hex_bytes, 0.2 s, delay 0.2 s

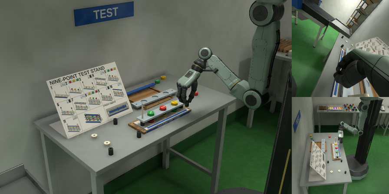R 224 755 1552, 0 100 0, -84 0 -54, 11, tips 20 41 148, 31 72 150, 8 71 149, -13 51 67. Base. Camera 863, 0 43 90, 100 0 0

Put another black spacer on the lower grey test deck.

7917E672F7FF8069CAFFF800800800800800800800800800800800800800800800
